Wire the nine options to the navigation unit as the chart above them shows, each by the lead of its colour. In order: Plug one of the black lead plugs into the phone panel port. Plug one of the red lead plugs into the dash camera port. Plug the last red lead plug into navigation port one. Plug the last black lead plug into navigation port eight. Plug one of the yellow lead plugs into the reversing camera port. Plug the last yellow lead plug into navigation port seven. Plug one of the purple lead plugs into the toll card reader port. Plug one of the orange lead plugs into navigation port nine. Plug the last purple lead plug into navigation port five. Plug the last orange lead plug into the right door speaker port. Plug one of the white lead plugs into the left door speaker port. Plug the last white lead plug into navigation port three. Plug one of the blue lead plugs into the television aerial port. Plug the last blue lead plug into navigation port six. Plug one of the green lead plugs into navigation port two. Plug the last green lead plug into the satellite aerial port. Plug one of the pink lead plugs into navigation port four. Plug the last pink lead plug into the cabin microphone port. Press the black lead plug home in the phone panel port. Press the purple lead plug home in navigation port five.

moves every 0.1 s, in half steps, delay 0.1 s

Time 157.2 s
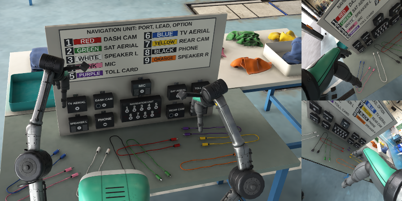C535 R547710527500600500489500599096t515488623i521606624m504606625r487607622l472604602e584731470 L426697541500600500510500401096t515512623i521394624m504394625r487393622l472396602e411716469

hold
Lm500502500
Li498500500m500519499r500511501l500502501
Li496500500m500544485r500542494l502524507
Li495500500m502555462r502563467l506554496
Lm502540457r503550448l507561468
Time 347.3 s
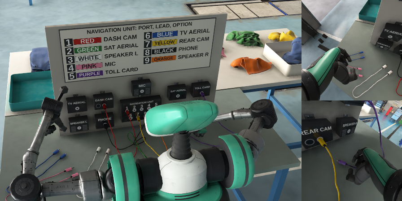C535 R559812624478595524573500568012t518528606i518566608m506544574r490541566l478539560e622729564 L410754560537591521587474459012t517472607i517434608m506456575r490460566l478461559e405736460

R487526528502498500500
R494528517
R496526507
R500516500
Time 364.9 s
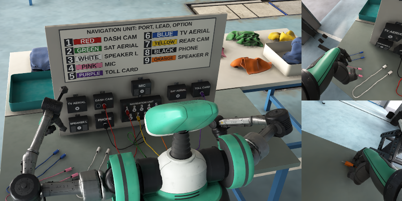C535 R609818582532595506520500402001t518535606i519557607m507543565r491541558l479540552e636733554 L410754561537591521587474459012t517472607i517434608m506456575r490460566l478461559e405736460

R499432504502496500500t502511495i502491496m500501498r499501498l500501498
R496430507506490501500t501510495l500501499
R487446519516476504500t501512494i502489495m500501499r499501499
R480466532521464505500t502514492i502488493r500502499
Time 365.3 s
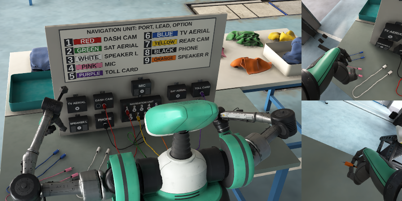C535 R609805584530595512525504403001t518535606i519558607m507544563r490542556l478542551e639730550 L410754561537591521587474459012t517472607i517434608m506456575r490460566l478461559e405736460

R474478539525458508500
R474484539526456511500t502509495i502493496
R476486539526456513500t501508495i501493497
R478486540523456516500
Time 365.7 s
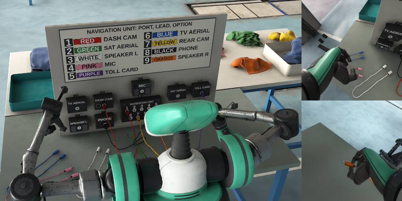C535 R603801593516592536552523418002t518535606i519558607m507545562r490543555l478542551e641729547 L410754561537591521587474459012t517472607i517434608m506456575r490460566l478461559e405736460

R477488542522456518500
R477490542522456520500t501510495
R476490539519456521500t502512494i502490496
R478490540517456523500t502514492i502489494
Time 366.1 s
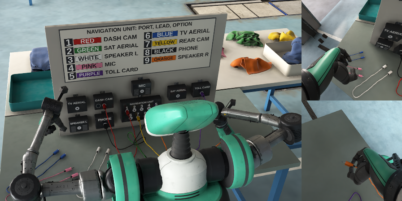C535 R597798602489585551570543443002t517535606i518558607m507545562r490543555l478542551e645730542 L410754561537591521587474459012t517472607i517434608m506456575r490460566l478461559e405736460

R480492540514456524500t503515491i503487493
R479494542514456526500t503517489i503485491
R479496542512456528500t503519488i504484490
R479498544510456527500
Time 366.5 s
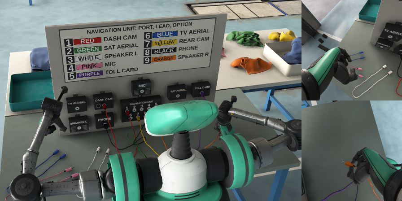C535 R590796611458575551575560472001t518535605i519557607m507545562r490543555l478542551e649733536 L410754561537591521587474459012t517472607i517434608m506456575r490460566l478461559e405736460

R477498544505456528500t503520488i504482490
R476498546503456530500
R478500546503456530500
R478502548501456529500
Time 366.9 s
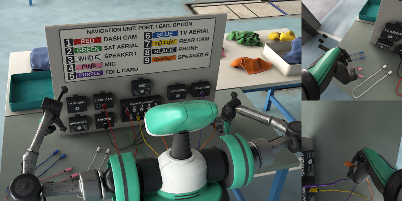C535 R584795620430562536566575497001t518535606i519557607m507545562r490543555l478542551e650734535 L410754561537591521587474459012t517472607i517434608m506456575r490460566l478461559e405736460

R476506556497460526500
R474512563497468522500
R474520570498480516500e449488572
R478526571e445494569
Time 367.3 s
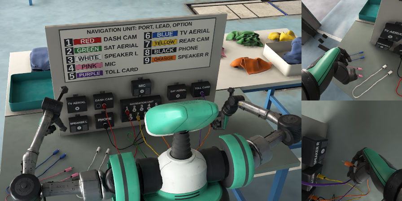C535 R579797631414549514550586512001t518535606i519557607m507545562r490543555l478542551e644733544 L410754561537591521587474459012t517472607i517434608m506456575r490460566l478461559e405736460

R482524563500498502500
R486522548
R493510527
R498504508t502519489i503484490
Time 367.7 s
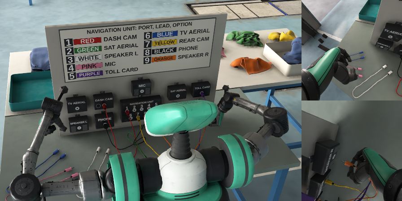C535 R575801643413547512549586513001t518535606i519557607m507545562r490543555l478542551e634733556 L410754561537591521587474459012t517472607i517434608m506456575r490460566l478461559e405736460

R500500500t502517490i503486491
Rt501512493i502489494m500500499
Rt502509495i501492496
hold
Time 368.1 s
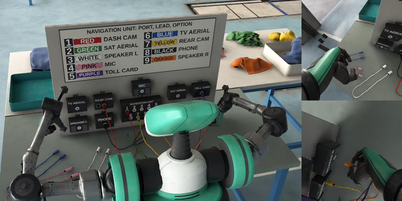C535 R575802643413547512549586513001t518535606i518557607m507545562r490543555l478542551e633733557 L410754561537591521587474459012t517472607i517434608m506456575r490460566l478461559e405736460

R500500502m500500501
R497502512498502500500
R494504523498504501500
R493502527
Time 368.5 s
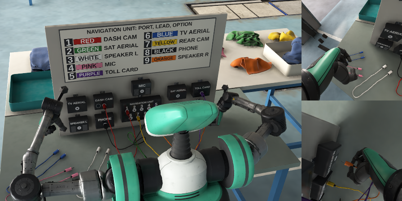C535 R575802645413547513549587512002t518535606i519557608m507545562r490543555l478542551e632733558 L410754560537591521587474459012t517472607i517434608m506456575r490460566l478461559e405736460

R494500523
hold
R499500504
hold
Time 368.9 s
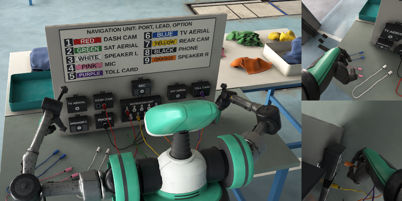C535 R574802649413547513548587511002t518535606i519557608m507545563r490543555l478542551e628734561 L410754561537591521587474459012t517472607i517434608m506456575r490460566l478461559e405736460

R500498500
hold
hold
R502498500498500500500
R501498502499498498500
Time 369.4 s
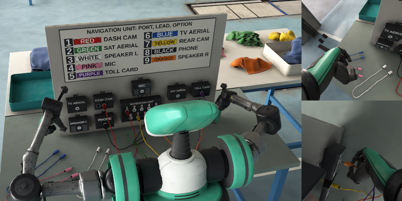C535 R574802649413547513548587511002t518535606i519557608m507545563r490543555l478542551e627734561 L410754561537591521587474459012t517472607i517434608m506456575r490460566l478461559e405736460

R499498506
R498500510500498500500
R498500510
R498498508
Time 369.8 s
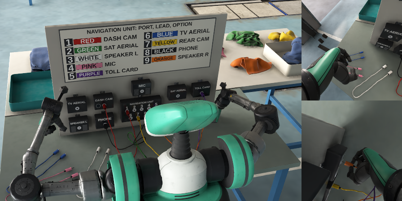C535 R574802650413548512549586511002t518535606i519557608m507545563r490543555l478542551e626734562 L410754561537591521587474459012t517472607i517434608m506456575r490460566l478461559e405736460

R496496509t502511495i502491496
R495498511500500500500t502513493i502489494
R493498511t502515492i502487493
R493498511t503517490i502485491
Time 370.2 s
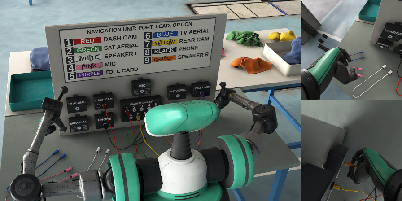C535 R573802652413548512549587510001t517535606i519557607m507545563r490543555l478542551e624735563 L410754560537591521587474459012t517472607i517434608m506456575r490460566l478461559e405736460

R495494511t503518489i503484490
R495494511t504520488i504482489
R495494511
R495494511
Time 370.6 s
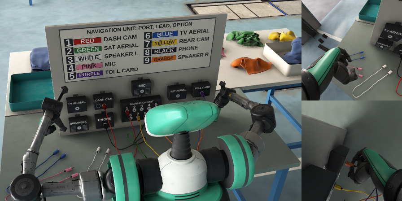C535 R573802653413548512549586510001t516536605i518557607m507545563r490543555l478542551e623735564 L410754560537591521587474459012t517472607i517434608m506456575r490460566l478461559e405736460

R495492511
R495492511
R495492513
hold
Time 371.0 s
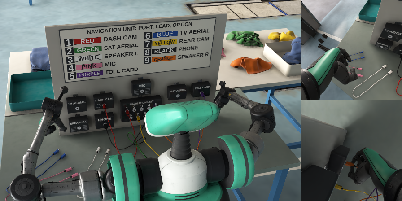C535 R573802653413548512549586510000t516536605i518558608m507545563r490543555l478542551e622735564 L410754560537591521587474459012t517472607i517434608m506456575r490460566l478461559e405736460

R492494515
R492494516
hold
R495494513
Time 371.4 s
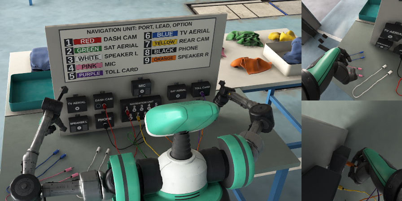C535 R573802654413548512549586510000t516536605i518558608m507545563r490543555l478542551e621735565 L410754560537591521587474459012t517472607i517434608m506456575r490460566l478461559e405736460

hold
hold
Rt506518489i504481487
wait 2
R496494507
R500496502
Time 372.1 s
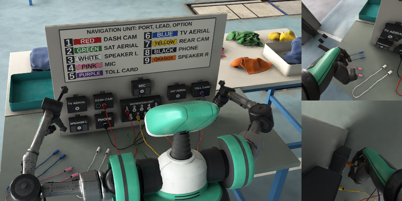C535 R573802654413548512549586510000t516536605i519558608m507545563r490543555l478542551e621736565 L410754560537591521587474459012t517472607i517434608m506456575r490460566l478461559e405736460

R500498498
R503498497t504514492i503485491
R503498497t501505498i501495498
Rt499500500i500500501
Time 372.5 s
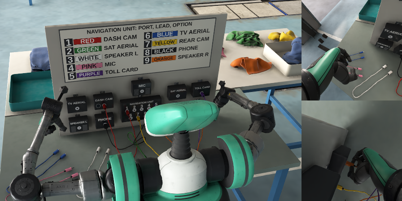C535 R573802654413548512549587510000t517536605i519558608m507545563r490543555l478542551e622735564 L410754561537591521587474459012t517472607i517434608m506456575r490460566l478461559e405736460

Rt499499500i500501500
Rt500499500i500501499
Rt500498501i500502499
Rt500495499i500505499m500499502r500499501l500499501
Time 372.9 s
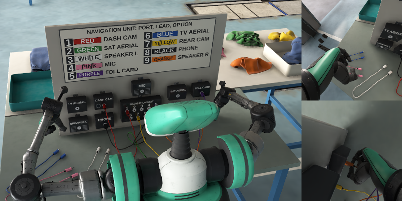C535 R573802653413548512549587511004t517534606i518560608m507545563r490543555l478542551e623735564 L410754561537591521587474459012t517472607i517434608m506456575r490460566l478461559e405736460

Rt500494499i499505499m500499505r500497503
Rt500497500i499503500m500500506r500499505l500499504
Rt501500501m500500506r500499504l501499504
R500500498m500500506r500499507l501499506
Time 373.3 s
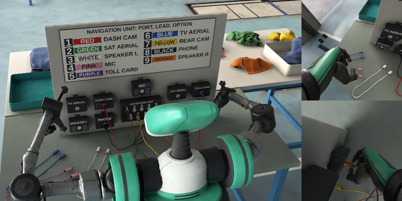C535 R573802653413548512549587511011t517529606i518565608m507544568r490541559l478541553e623735564 L410754561537591521587474459012t517472607i517434608m506456575r490460566l478461559e405736460

R506498485504508501500m500499505r500499505
R511498472508516502500r500500504l500499504
R513496464510518502500r500500502l500500502
R510496468510516502500l500500501
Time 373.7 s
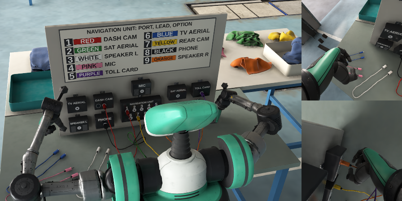C535 R575802650414547520549586510010t517530606i517565608m507543574r490540565l479539559e628734560 L410754561537591521587474459012t517472607i517434608m506456575r490460566l478461559e405736460

R505498481
hold
R498500500500500500500
hold
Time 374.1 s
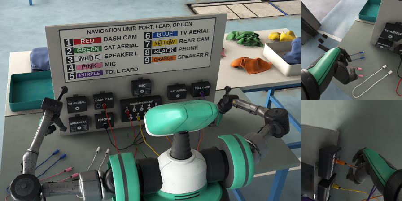C535 R576801647415545526549587510009t518530606i517565608m507543574r490540566l478539559e634733555 L410754561537591521587474459012t517472607i517434608m506456575r490460566l478461559e405736460

hold
hold
hold
R523486498501500496500e509488490 L518516509501498502500
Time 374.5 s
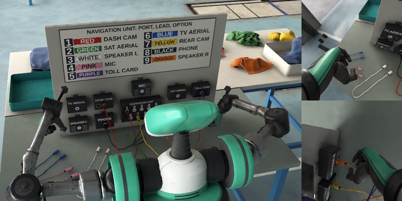C535 R576801647415545526549587511009t518530606i517565608m507543574r490540566l478539559e634733555 L410754561537591521587474459012t517472607i517434608m506456575r490460566l478461559e405736460

R548472491502500490500 L540532520502494507500
R565458488503498486500 L562550530504492509500
R569452480502494482500 L576560536503490511500
R557442469504482476500 L582566541505490514500
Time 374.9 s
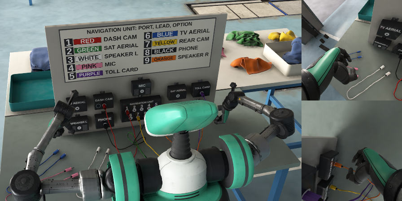C535 R586795645418551526555583513009t518530606i517565608m507543574r490540566l478539559e638731551 L419762566532592524590479462012t517472607i517434608m506456575r490460566l478461559e404735463

R542432455505470470500 L582568541505488514500
R526426445508464467500 L582568541505488514500
R517424440511460466500 L583568540503488511500e510470606
R513426439513458466500 L583568540503490511500e521470615
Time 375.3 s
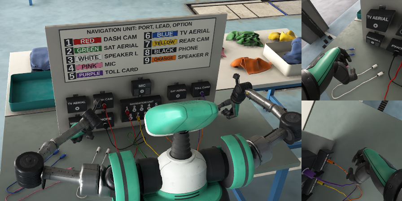C535 R594781634426566513567568530009t518530606i517565608m507543574r490540566l478539559e645729542 L436777575520594529595489470012t517472607i517434608m506456575r490460566l478461559e404730478

R512426437513458466500 L581568539503490513500
R512428435515458467500 L576572534503490513500
R510428436516458469500 L567572529504490509500
R509430438518460471500 L545578518503494505500
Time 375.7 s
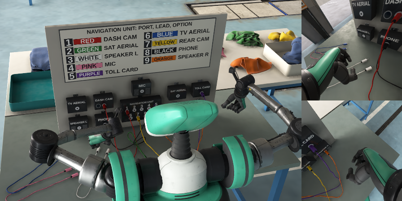C535 R598767621442582502568547556009t518530606i517565608m507543574r490540566l478539559e650730534 L452792583509595531597498477012t517472607i517434608m506456575r490460566l478461559e410726503

R509434440519462474500 L521578507501498502500
R506448452516470479500 L506566501
R504464466510478486500 L500550500500500500500e510514517
R502480482506488493500 L500528500e508506510
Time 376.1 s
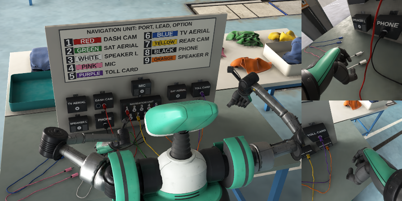C535 R600755610456590501558528576009t518530606i517565608m507543574r490540566l478539559e653735526 L457807584507594532598500479012t517472607i517434608m506456575r490460566l478461559e416731515

hold
L500498500
hold
hold
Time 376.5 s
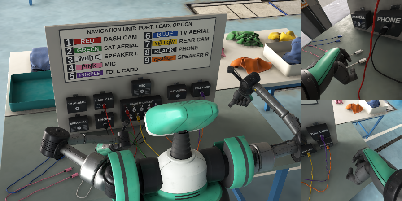C535 R600753609458591501556526579009t518530606i517565608m507543574r490540566l478539559e654736525 L457810584507594532598500479012t517472607i517434608m506456575r490460566l478461559e417732516

hold
L498506516
L496514532500502500500
L494520540
L495522536500502500500
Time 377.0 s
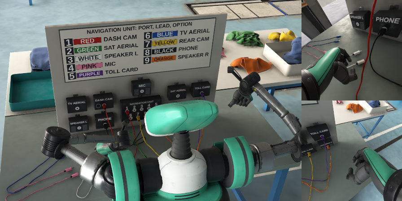C535 R600753609458591501556526579009t518530606i517565608m507543574r490540566l478539559e654735525 L456811588507595532598500478012t517472607i517434608m506456575r490460566l478461559e418733517

L498522524
L501520511
L500512502
hold
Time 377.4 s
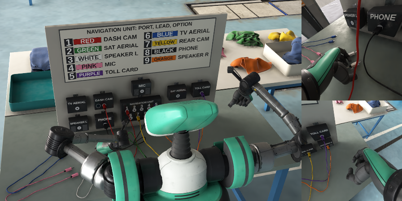C535 R600754609458591500556526579009t518530606i517565608m507543574r490540566l478539559e654735525 L456816593508595532597500477012t517472607i517434608m506456575r490460566l478461559e420735520

hold
hold
L500504500
L500510500t500497500i500503500
Lt500495500i501505500
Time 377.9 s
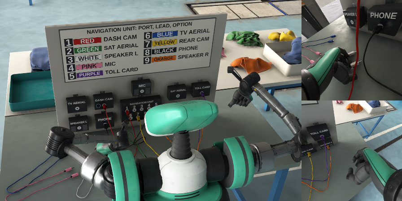C535 R600753609458591500556526579009t518530606i517565608m507543574r490540566l478539559e654735525 L456817593507594532597500478012t517472607i517434608m506456575r490460566l478461559e420735521

hold
Li501505500
Li500505500
Lt499498500i500505500
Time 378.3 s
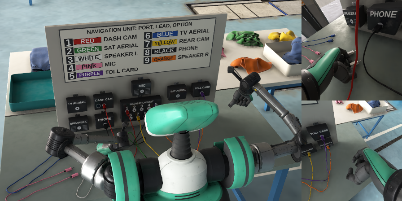C535 R600753609458591501556526579009t518530606i517565608m507543574r490540566l478539559e654735525 L456817593508594532597500477005t518468606i518439608m506457575r490460566l478461559e420736521

Lt500499498i500503498m500500499
Lt501491495i502509494m500500497r500500497l501499498
Lt502483491i503515490
Lt502482491i504516490m500500497r500500497l501500497
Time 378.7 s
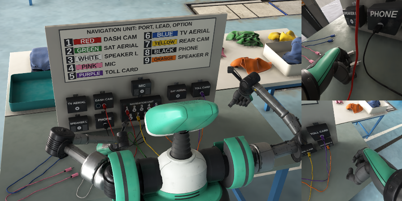C535 R600754609458591500556526579009t518530606i517565608m507543574r490540566l478539559e654736525 L456817593508594532597500478003t518467605i519442607m506457573r490459566l479461559e420736521

Lt502481490i503517490m500500497r500500497l500500498
L500502500m500500497l500500498
Lm500500497r500500497l500500498
Lm500500497r500500497l501499498
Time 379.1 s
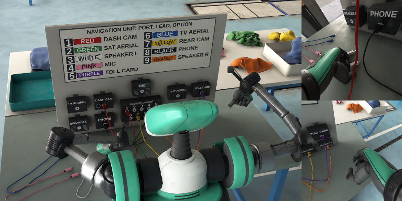C535 R600753609458591501556526579009t518530606i517565608m507543574r490540566l478539559e654735525 L456817593507594532597500478001t518466605i519443606m506456569r490460562l479460556e420736521

hold
Lm500500497r500499497l500499498
L499504498
L497500489
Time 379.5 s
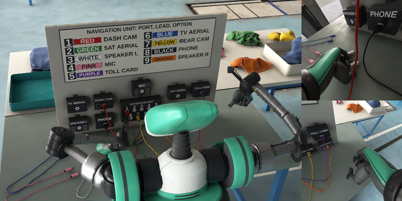C535 R600753609458591501556526579009t518530606i517565608m507543574r490540566l478539559e654735525 L456817593507594532597500478001t518465605i519443607m506456565r490459558l479459553e420736521

L496496476i503518489m500499498r500499498l500499498
L492488467
L490478465t502483490i503516490r500499499
L492464467t501487493i502512493m500499498r499499499
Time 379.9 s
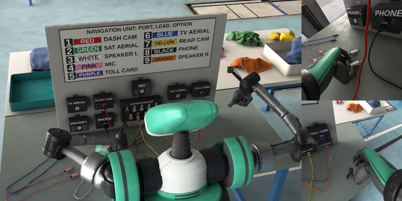C535 R600754609458591500556526579009t518530606i517565608m507543574r490540566l478539559e654736525 L455816588507594532597500478001t518465606i519443607m506455563r490458556l478458551e418735518

L495452470t501492496i501508496
L494450476t501491495i502509495r500499499
L495458480t501489494i502511494r500499500
L497476489t501487493i503513492m500500501
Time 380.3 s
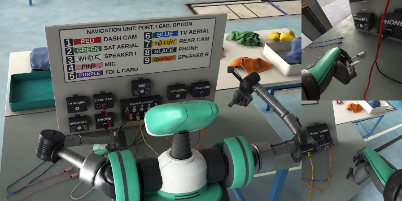C535 R600753609458591500556526579009t518530606i517565608m507543574r490540566l478539559e654735525 L453806582507594532597500478002t518465606i519443608m506455562r490457555l478458551e414732511

Lt501491496i502509495
L500498500t501492496i502508495
hold
Lt500492496
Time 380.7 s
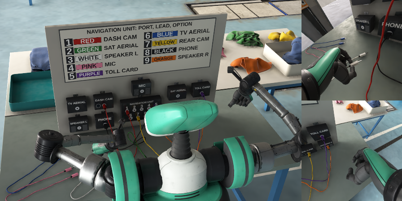C535 R600754609458591500556526579009t518530606i517565608m507543574r490540566l478539559e654735525 L453804581507595532597500477002t518465606i519443608m506455562r490457556l478458551e413730509

hold
L496492501499498496500
L489480503497494487500
L476474506496488476500
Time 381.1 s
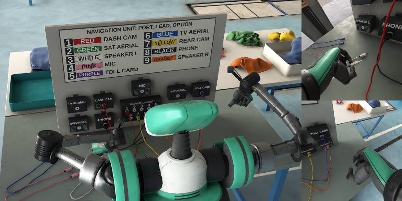C535 R600754609458591500556526579009t518530606i517565608m507543574r490540566l478539559e654735525 L452803582509594531598498479002t518465606i519443608m506455562r490457556l478458551e412730509

L460478511495480464500
L450482512495476453500
L448484511496476450500
L450484510498476452500t501490495i502510494
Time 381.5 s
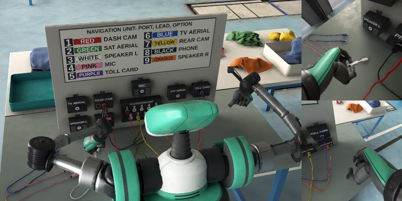C535 R600753609458591500556526579009t518530606i517565608m507543574r490540566l478539559e654735525 L445799584531590531595470493002t518465606i519443608m506455562r490457556l478458551e408730499

L454486511500476452500t501488494i502512493
L456490510504474452500t501489494
L458492510506474452500t501491495i499509494
L459494514507476454500
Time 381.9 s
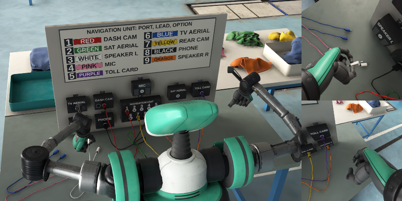C535 R600754609458591500556526579009t518530606i517565608m507543574r490540566l478539559e654735525 L436796586554574540578438509002t518466606i522443608m506455562r490457556l478458551e405733489

L461498525509478457500t501492496i498508495
L464510543508482467500t502490495i500510494e502500515
L471522559504490483500t502488493i501512492e509500546
L477526564501496494500t502486492i503514491
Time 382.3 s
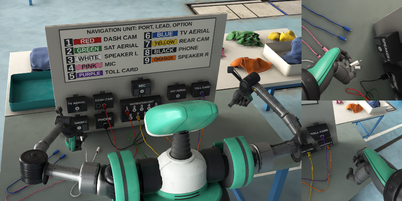C535 R600753609458591501556526579009t518530606i517565608m507543574r490540566l478539559e654736525 L429796594565555552557419514002t519466606i520443608m506455562r490457556l478458551e405735487

L483526558t502484491i502516490
L490518541t502482489i502517488
Lt502481489
Lt502483491i504516489
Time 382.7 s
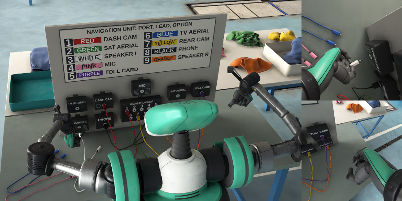C535 R600754609458591500556526579009t518530606i517565608m507543574r490540566l478539559e654736525 L426800605566554553555418515001t519465606i518443608m506455562r490457556l478458551e407736498

Lt501488494i503513492m500500499
Lt501492496i502509495r500499499
Li502508495r500500499
L499500504500504500500
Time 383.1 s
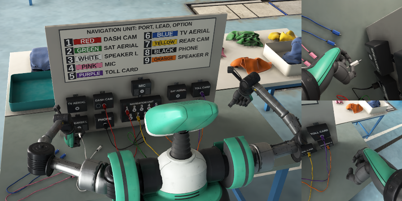C535 R600753609458591501556526579009t518530606i517565608m507543574r490540566l478539559e654736525 L426800604565554553556418515002t519465606i519443608m506455562r490456555l478458551e408736498

L495500511498514500500t500492496m500500501
L492500516498518500500
L491498520499518498500
L492498523499514498500
